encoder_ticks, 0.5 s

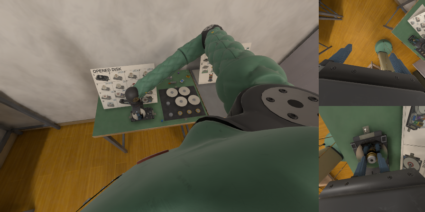R joints 77 41 -115 123 -119 68 22, 532 -115 50, 0 0 -100, 92 -39 0, 32. L joints 160 77 -134 118 113 -106 38, 548 499 642, 0 0 -100, 0 -100 0, 110. Torso joints 870. Base. Head -32 58. Camera 120 -33 770, 45 -28 -85, -52 -85 1
2920,2520,743,3443,698,2823,2295,32,3866,2929,528,3390,3334,841,2485,110,870,0,0,2048,1689,2705

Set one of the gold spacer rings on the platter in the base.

2914,2516,737,3434,690,2815,2296,0,3866,2929,528,3390,3335,841,2485,110,870,0,0,2048,1691,2704
